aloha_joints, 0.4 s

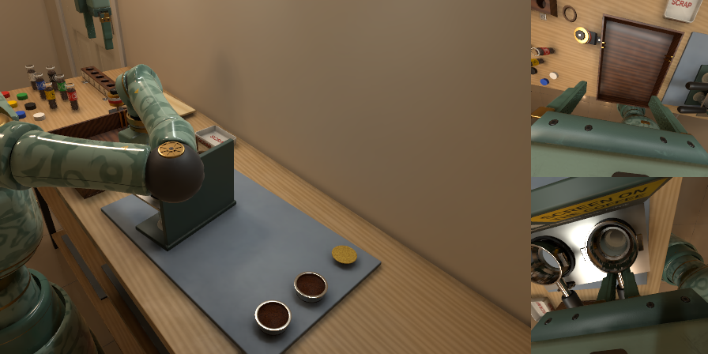R joints 97 53 -83 132 -127 117 119, 377 -199 152, 1 0 -100, -98 -19 -1, 13. L joints 143 44 -111 98 161 -119 91, 466 235 337, -1 1 -100, 0 -100 -1, 110. Torso joints 283. Base. Camera 45 -960 694, 55 61 -56, 76 -65 4
[2.492, 0.761, -1.941, 1.717, 2.816, -2.073, 1.583, 1.00, 1.689, 0.927, -1.443, 2.305, -2.225, 2.037, 2.071, 0.12, 0.283, 0.000, 0.000, 0.000]

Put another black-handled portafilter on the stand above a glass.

[2.491, 0.761, -1.942, 1.716, 2.816, -2.073, 1.582, 1.00, 1.692, 0.928, -1.472, 2.303, -2.223, 2.002, 2.087, 0.00, 0.283, 0.000, 0.000, 0.000]
